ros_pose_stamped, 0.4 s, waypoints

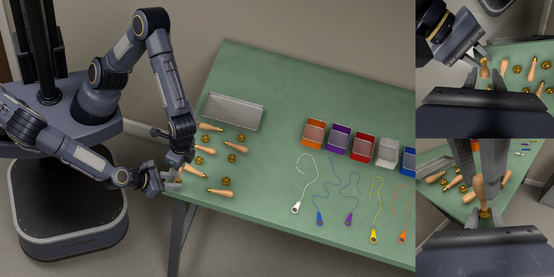R 441 338 18, -2 88 -47, 100 2 0, 29. L 440 343 90, 0 0 -100, -71 70 0, 33. Camera 1443 -24 1693, -55 25 -80, 30 95 9
right_pose: {position: {x: 0.4414, y: 0.3381, z: 0.0184}, orientation: {x: -0.599, y: -0.613, z: -0.361, w: 0.367}}
right_gripper: {position: 0.0288}
left_pose: {position: {x: 0.4402, y: 0.3432, z: 0.0901}, orientation: {x: -0.384, y: 0.923, z: -0.001, w: 0.001}}
left_gripper: {position: 0.0335}

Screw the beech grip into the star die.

right_pose: {position: {x: 0.4417, y: 0.3381, z: 0.0176}, orientation: {x: -0.599, y: -0.614, z: -0.361, w: 0.366}}
right_gripper: {position: 0.0000}
left_pose: {position: {x: 0.4401, y: 0.3437, z: 0.0891}, orientation: {x: -0.758, y: 0.652, z: -0.001, w: 0.000}}
